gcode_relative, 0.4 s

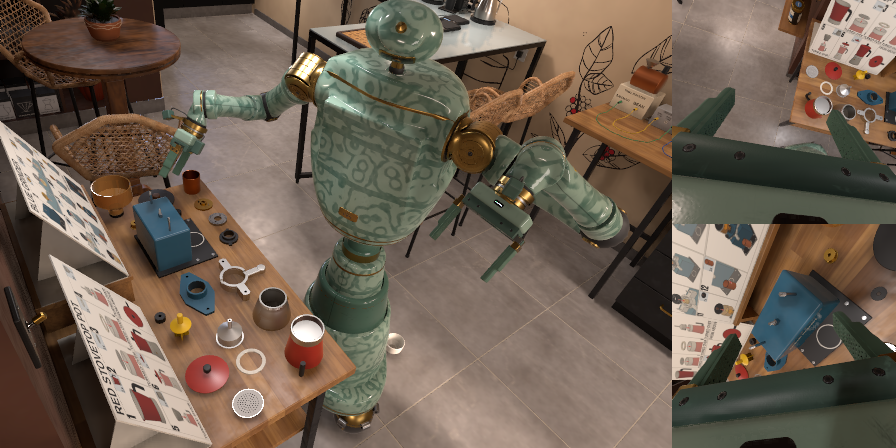R 334 -470 228, 60 -7 -79, -73 -45 -52, 110. L 377 343 463, 62 -22 -75, -29 -96 4, 110. Base. Camera 1052 425 1005, -69 -35 -63, -54 83 14

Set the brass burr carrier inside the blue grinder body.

T1 G91 G1 X-63.1 Y-34.3 Z-5.5 A-12.0 B17.1 C7.7 S110.0
